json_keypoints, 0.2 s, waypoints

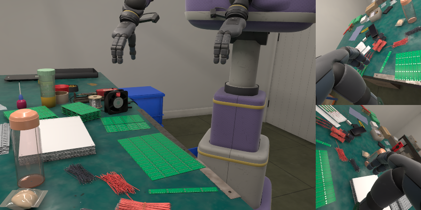R 319 -338 1032, 0 0 -100, 100 0 0, 83, tips 17 -11 104, 26 92 107, 7 92 107. L 285 -34 1053, 0 0 -100, -100 0 0, 83, tips 17 11 104, 26 -92 107, 7 -92 107. Camera 1093 103 1135, -89 -37 -28, -39 92 3
{"right": {"points": [319.0, -338.4, 1152.2, 267.5, -338.2, 1032.3, 370.1, -338.1, 1032.2], "thumb": [16.7, -10.8, 104.2], "index": [26.3, 91.7, 106.6], "middle": [7.2, 91.7, 106.6]}, "left": {"points": [284.7, -34.1, 1172.7, 233.2, -33.9, 1052.8, 335.8, -33.9, 1052.6], "thumb": [16.8, 10.8, 104.2], "index": [26.3, -91.7, 106.6], "middle": [7.2, -91.7, 106.6]}}

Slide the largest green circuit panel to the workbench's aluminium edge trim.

{"right": {"points": [319.0, -338.2, 1112.2, 267.5, -338.2, 992.3, 370.1, -338.1, 992.2]}, "left": {"points": [284.7, -34.0, 1132.7, 233.3, -33.9, 1012.7, 335.9, -33.8, 1012.6]}}
